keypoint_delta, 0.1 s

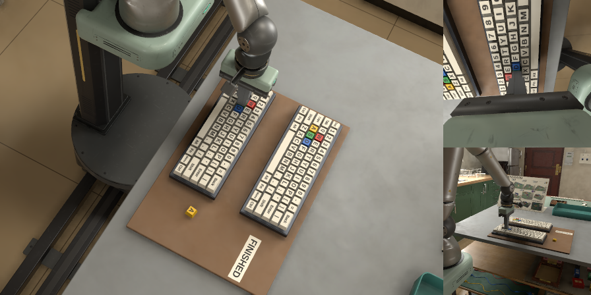R 168 1266 827, 0 100 0, -89 0 46, 0. Camera 2166, 8 87 48, 100 -10 0

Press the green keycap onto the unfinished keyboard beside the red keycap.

R497489491516500478474500501
